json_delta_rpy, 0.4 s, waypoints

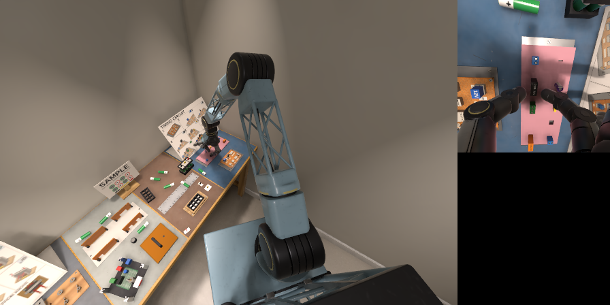R 754 113 63, 4 6 -100, 75 66 7, 24, tips 0 -25 176, 30 124 157, 0 23 178, -30 121 160. Base. Camera 15 184 924, 62 -17 -77, -26 -97 0

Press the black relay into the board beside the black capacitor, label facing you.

{"arm": {"position": {"x": 1.8, "y": 1.5, "z": -22.9}, "rotation": {"roll": 0.0, "pitch": 0.1, "yaw": -1.3}, "thumb": {"thumb_x": 0.0, "thumb_y": 0.1, "thumb_z": 0.1}, "index": {"index_x": 0.0, "index_y": 0.3, "index_z": -0.2}, "middle": {"middle_x": 0.0, "middle_y": -0.2, "middle_z": 0.3}, "ring": {"ring_x": 0.0, "ring_y": 2.7, "ring_z": -2.8}}}
